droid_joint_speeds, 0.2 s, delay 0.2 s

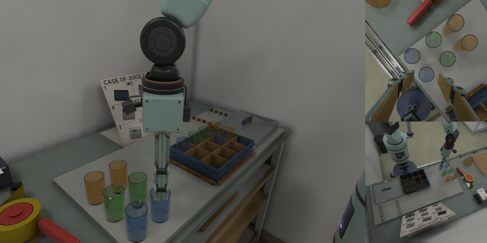R joints -40 33 117 0 30 -5, 540 426 981, 0 0 -100, 71 -71 0, 76. Torso joints 151. Camera 202 780 1363, 57 -72 -40, -77 -64 5

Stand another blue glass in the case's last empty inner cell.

[0.00, 0.10, 0.03, 0.00, -0.13, 0.00, 0.57, 0.000]
